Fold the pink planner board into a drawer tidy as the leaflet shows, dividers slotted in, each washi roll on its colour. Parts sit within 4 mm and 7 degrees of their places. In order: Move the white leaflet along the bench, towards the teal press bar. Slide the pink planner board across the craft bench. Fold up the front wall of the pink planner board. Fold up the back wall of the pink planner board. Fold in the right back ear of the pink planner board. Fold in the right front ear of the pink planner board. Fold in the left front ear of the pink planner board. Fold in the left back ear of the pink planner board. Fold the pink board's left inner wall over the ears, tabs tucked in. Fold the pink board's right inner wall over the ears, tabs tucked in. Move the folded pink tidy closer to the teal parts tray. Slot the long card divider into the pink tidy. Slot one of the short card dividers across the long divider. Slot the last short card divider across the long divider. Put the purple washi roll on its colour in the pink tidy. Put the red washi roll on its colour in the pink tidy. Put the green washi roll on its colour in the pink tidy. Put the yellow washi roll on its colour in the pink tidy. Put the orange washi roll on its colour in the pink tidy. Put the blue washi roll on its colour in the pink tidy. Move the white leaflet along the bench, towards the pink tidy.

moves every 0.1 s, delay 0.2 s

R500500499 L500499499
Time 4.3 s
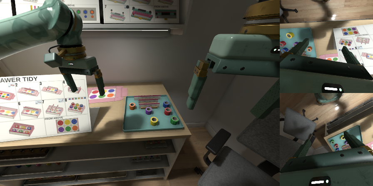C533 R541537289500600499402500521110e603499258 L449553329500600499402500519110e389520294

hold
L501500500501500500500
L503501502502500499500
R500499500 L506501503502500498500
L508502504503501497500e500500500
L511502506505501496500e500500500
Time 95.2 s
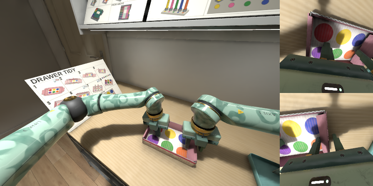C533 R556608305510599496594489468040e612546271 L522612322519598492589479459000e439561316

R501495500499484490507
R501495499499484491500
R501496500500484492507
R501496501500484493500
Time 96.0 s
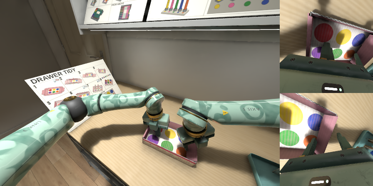C533 R557604305535594504593465513068e603534277 L522612322519598492589479459000e439561316

R499496502501484495507
R499496501502483496500
R498496501502482496500
R497497501501483496500
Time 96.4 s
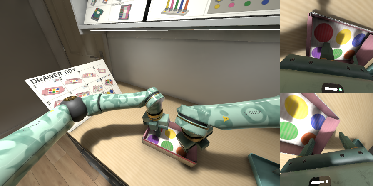C533 R557602306541590518582456536081e600529278 L522612322519598492589479459000e439561316

R496499501501483497500
R495500501501483499500
R495501500500483500500
R496503500499483501500
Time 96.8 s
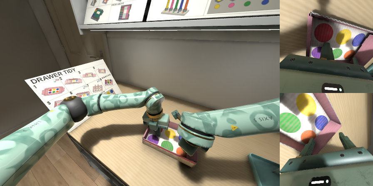C533 R555601307538587530568451555081e599526278 L522612322519598492589479459000e439561316

R497504500497484502500
R498502500498490502500
R500501500
hold
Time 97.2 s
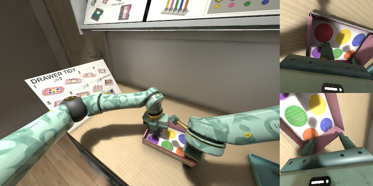C533 R553602307528589536554454571081e603526275 L522612322519598492589479459000e439561316

hold
hold
R504503500498498501500 L500506499
R507505499497496502500 L500508499
R509505498
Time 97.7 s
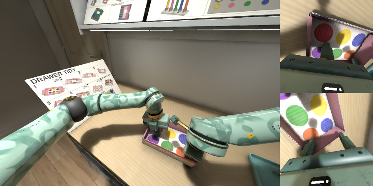C533 R553602307527589537553454571081e604526275 L522612322519598492589479459000e439561316

R508503498
R506502499499500499500
R504501499498499499496
R503502499496499501500
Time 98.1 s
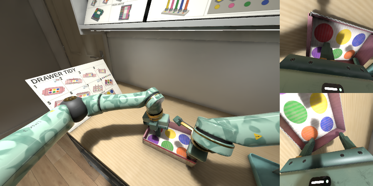C533 R555604307524590535552457574081e608528272 L522612323520598492589479459000e439562317

R503504500493500503497
R503505499491500505500
R503508499490500505500
R503509499492500503500 L499508499
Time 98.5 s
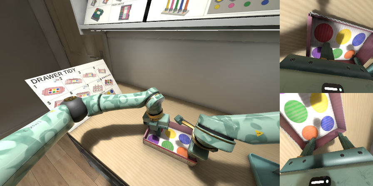C533 R556604307521593531553462576075e610529271 L522612323520598492589479459000e439562317

R503510500495501502500
R502510500496503502500
R501510500495505502500
R501510500495505502500
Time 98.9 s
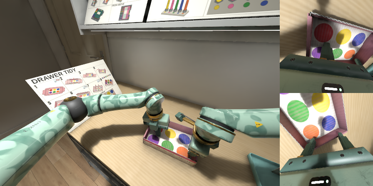C533 R556603307517595526554469578075e611530270 L522612323520598493589479459000e439562317

R502509500496503501503
R500503500501502498500
R499494502505503495482 L499505499
R496482503501508500500 L499487499
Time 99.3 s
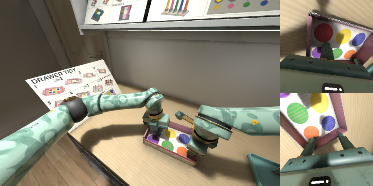C533 R555603307518595524558470576078e610530271 L522612323520598493589479459000e439562317

R494472502494512506497 L498467499500502501510
R498471496494513508500 L496453499503508503508
R503474491497514507491 L491453500506514506507
R506481490498518507500 L480460501506516508500
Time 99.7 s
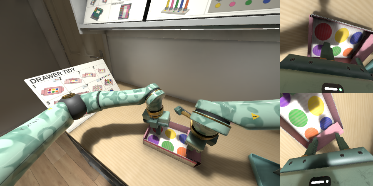C533 R554598307522595524563468570058e608525271 L521608322519598492589479459000e439557317

R506488490498523509492 L467467502506517508508
R505492489498526509500 L458475503505517508500
R505492488497526508491 L457482503504516508500
R505493488496526508500 L471489502502510506500
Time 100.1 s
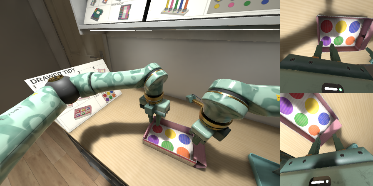C533 R555588303514598514585481549041e613525266 L513588323508600498579492439024e436540318

R506493488496526508492
R507493488495526507500e510504488
R506494488495525506500e510504488 L500501500
R502496493497515504500e504502494
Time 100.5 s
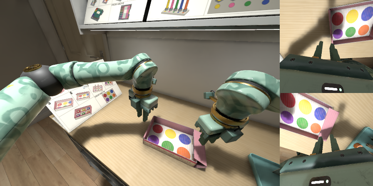C533 R558585298505600505599494512024e618528261 L501582324500600501569500427024e429533316

hold
R500500500
R500500500500500500500
hold
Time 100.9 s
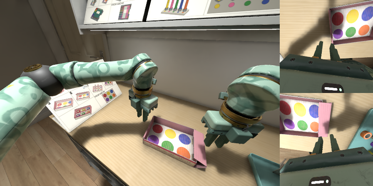C533 R559583295500600499599500489024e620529257 L501582324500600500569500427024e429533316

R500500499
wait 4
L499499499
hold
hold
hold
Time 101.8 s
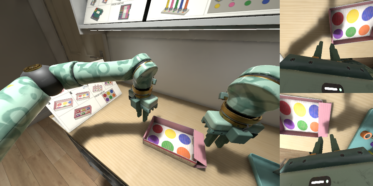C533 R559583295500600499599500489024e620529257 L501582324500600500569500427024e429533316

R507504500503503505500 L514511498499494497489
R515508501505507511503 L528522497497489494482
R519510502505508514500 L535526496496487493500e519533504
R518510502505508514500 L534526497496486493495
R516510501505508513500 L529527497495486493500
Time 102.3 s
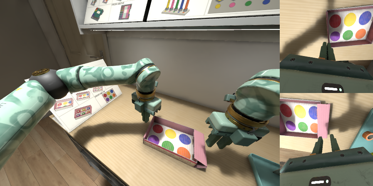C533 R563585296492600503598508484027e625533251 L506587323504600498574496433001e432538317

R516511501505507514504 L524528497495487494500
R514513501505507514500 L516529498496489495500
R511516501504507515500 L509528498497491496500
R505518501503507515500 L503524500499495497500
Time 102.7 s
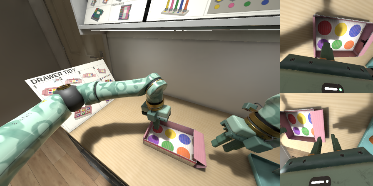C533 R570590297472595512592530474031e632541236 L519599322514599493585485450000e440552318

R502520502503507514500 L500521500
R500526501503506511500 L499517500
R499528501502504508500 L500512500
R493518503501502505500 L500507500
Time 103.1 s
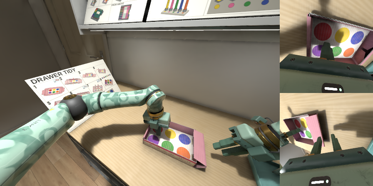C533 R572598297454586521580550467031e635547224 L522611322518598492588480458000e440560316

R488505506 L500507500
R486498507
R486496507
R487496506
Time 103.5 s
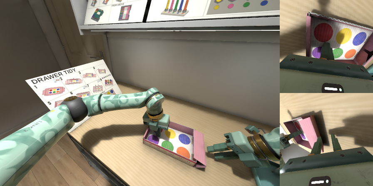C533 R570606299448582524574557465031e635550225 L522612322519598492588480458000e439561317

R487497506
R486498506
R486499506
R486500506
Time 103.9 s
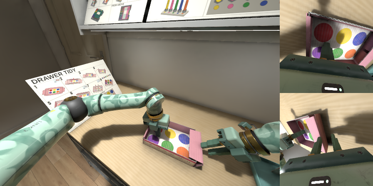C533 R564603302448582525574557465032e634550230 L522612323519598492588480458000e440561317

R487500506
R488500506499500498500e497496515
R487500506498500496500
R491499504496500492500
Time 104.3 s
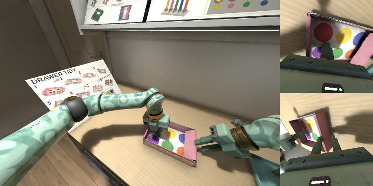C533 R560603304448582524574557465030e633551235 L522612322519598492588480458000e439561317

R496499502494500489500
R498498502496500492500
hold
R500500500500500499500
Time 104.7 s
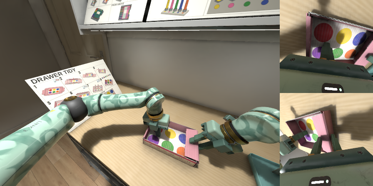C533 R555602306456587521579549463031e630548244 L522612322519598492588480458000e439561317

hold
R500500500
hold
hold
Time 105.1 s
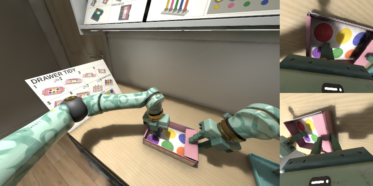C533 R555602306460590519581544461031e629547246 L522612322519598492588480458000e439561317

hold
hold
R500500501
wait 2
R500500501499500499496
R500502501498500496500 L500506500
R500503501496501492494 L500505500
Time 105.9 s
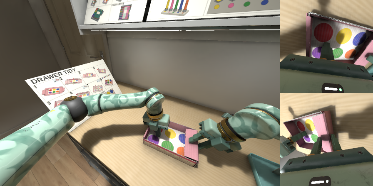C533 R555602306461590519581544461031e629547246 L522612322519598492588480458000e439561317

R500505500495501490500 L500504500
R500505500495500489495
R500506500494500489500
R499507500494500488497
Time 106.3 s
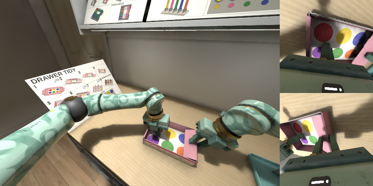C533 R555603306470594514585533459024e626545252 L522612322519598492588480458000e440561317

R500509500494500488500
R499510500494500488500
R499511500495500489500
R499510500496500492500
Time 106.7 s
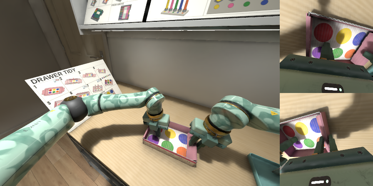C533 R556605306487599505589514457017e621541261 L522612322519598492588480458000e439561317

R499506500498500495500
hold
hold
R500501500499497498508
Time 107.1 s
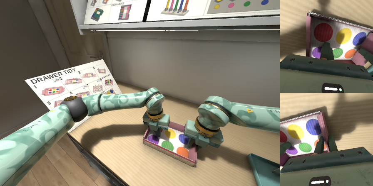C533 R556609305500600499590500457017e615539267 L522612322519598492588480458000e439561317

R501500499497494495515
R502498499497490493500
R502496500497487492507
R502496500497487491500
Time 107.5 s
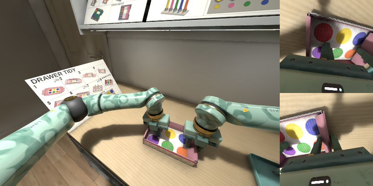C533 R556609305504600498592495461032e613538269 L522612322519598492588480458000e440561317

R502496500498486491507
R502496500498485491500
R501495499498485491507
R501495500499485492500
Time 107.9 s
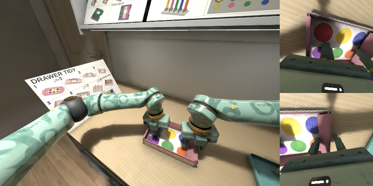C533 R557607305518598496596482480046e608533273 L522612322519598492588480458000e440561317

R501496501500484492506
R501496501500484493500
R501495502501484493507
R500495502501484493500
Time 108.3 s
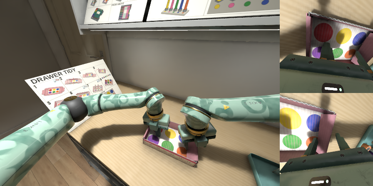C533 R557605305530595500595470503060e602528277 L522612322519598492588480458000e439561317

R499495501501484493507
R499496501501484494500
R499496502502484495507
R498496502502483496500
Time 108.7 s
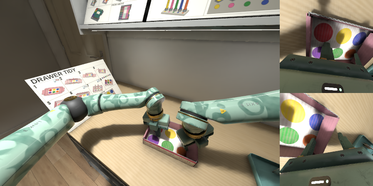C533 R557603306539592510588460525074e598523278 L522612322519598492588480458000e440561317

R498496501502482496500
R497497501502483496500
R496499501501484497500
R495500500500483499500
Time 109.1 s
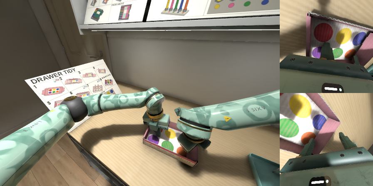C533 R557601307540589524576454545081e596519277 L522612322519598492588480458000e440561317

R495501500500482500500
R496503500499482501500
R497504500498485502500
R498502500498491502500
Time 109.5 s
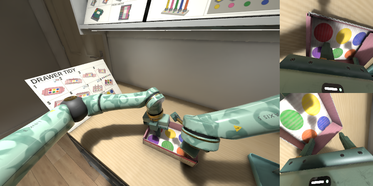C533 R554601307534587534561451563081e597517276 L522612322519598492588480458000e439561317

hold
hold
hold
hold
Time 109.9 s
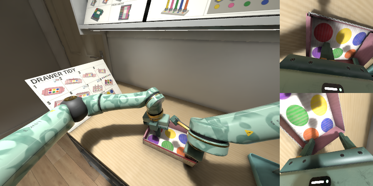C533 R553602307527589537552454572081e600518274 L522612322519598492588480458000e439561317

R504503500498498501500 L500506500
R508505500497496502500 L500508500
R508505499498497501500
R506502499
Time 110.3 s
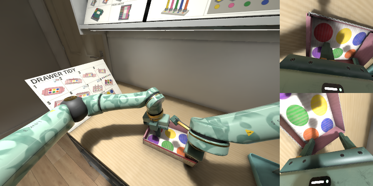C533 R554602307527589537552455573081e601518274 L522612322519598492588480458000e440561317

R503501499
hold
R502500500
hold
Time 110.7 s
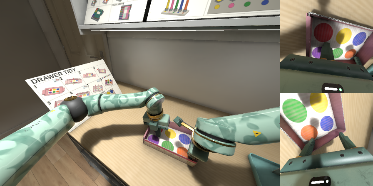C533 R556604307524590535550457575081e604519272 L522612322519598492588479458000e440561317

hold
R502500500499501500500
R501500500499501500496
R500502500496501501500
R500503500494501503500e504500498
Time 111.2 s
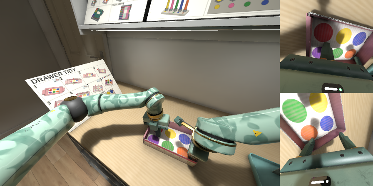C533 R556604307524591535551458575080e605519272 L522612322519598492588479458000e440561317

R501505500493500505500
R501506501493500505497
hold
R501507500497501502500
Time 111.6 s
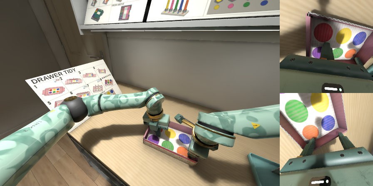C533 R556604307519594528553466577075e606520271 L522612323519598492588479458000e440562317

hold
R502507500497500501500
hold
hold
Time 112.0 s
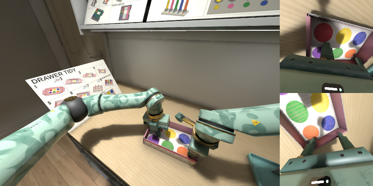C533 R556604307518595527554467577075e607520270 L522612323519598492588479458000e440562317

R501508500496502502500
R501508501494503503500
hold
R501508500497501502503
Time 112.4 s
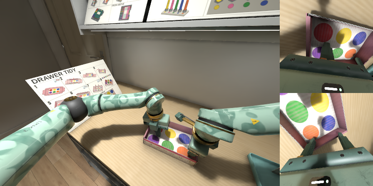C533 R556604307518595525555469577075e607520270 L522612323519598493588479458000e440562317

R500502501502502498500
R498493503506504496482 L499505499
R495481503500507500500 L499487499
R494472501494511506480 L499467499500501501510
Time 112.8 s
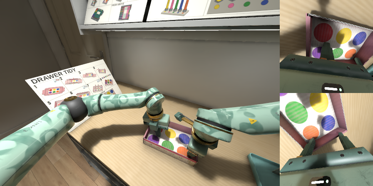C533 R556603307521594527557466575078e605520271 L522612322519598492588479458000e439561317

R499471496494513507500 L496453500503507503508
R504474492497514507492 L491452500505512506506
R505481490498519508500 L479459501505515507500
R505488489498524509491 L466468502505516508508
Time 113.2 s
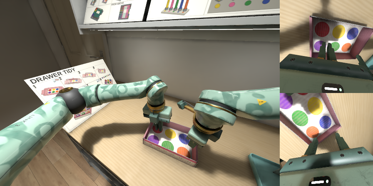C533 R554592306519596519570474566050e605515268 L520597322515599494586484452008e440553317

R505492489497525509500 L458476503505515508500
R506493489497526509491 L457481502504514508500
R506493488496526508500 L472489501503509505500
R506493488496526507492 L489497500
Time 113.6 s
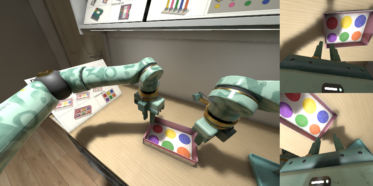C533 R557587302510599510592486538032e612516262 L506584323504600499574497433024e433537317

R506493488495526507500e511503487
R506494488495525506500 L500500500499500501500
R503496493497515503500
R501498497499505501500
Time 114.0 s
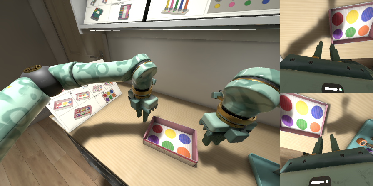C533 R559584297503600503600497504024e617519257 L501583323501600501570500429024e428534316

hold
R500500500
hold
hold
hold
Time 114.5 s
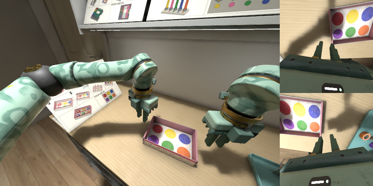C533 R560583296500600500600500490024e619519255 L501582324500600500570500429024e429533316

hold
hold
R500500498
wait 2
R499499500
hold
B500501499
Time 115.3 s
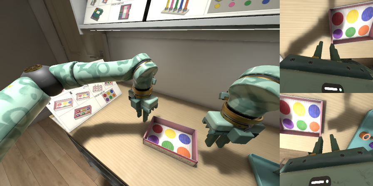C533 R560583295500600500600500491024e619519255 L501582324500600500570500429024e429533316

B501508493
B503521480
B506535466
B509546455
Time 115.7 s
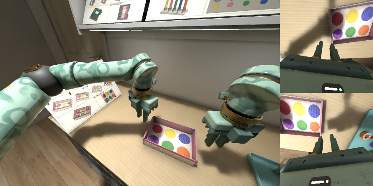C533 R560583295500600500600500490024e619519256 L501582324500600500570500429024e428533316

B510553448
B511556444
B511556444
B510551451
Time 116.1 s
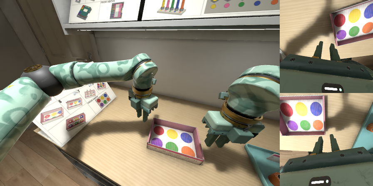C533 R560583295500600500600500491024e620519257 L501582324500600500570500429024e429533314

B508542459
B505528472
B502514486
hold
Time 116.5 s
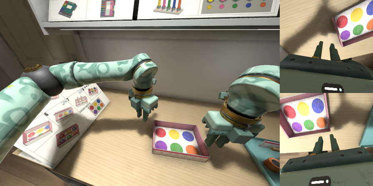C533 R560583295501600500600499490024e620519255 L501583323500600500570500429024e430533315

hold
hold
hold
R492503500500486500500 L484487497
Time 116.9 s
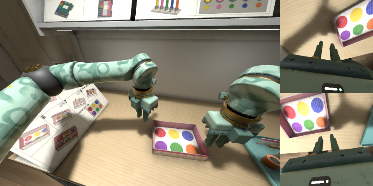C533 R560583295500600500600500491024e619519255 L501582324500600500570500429024e428533316

R484507500500472500500 L469475494
R480508501500467500500 L462470493
R481508501500466500500 L463471492
R482508501500466500500 L464471493
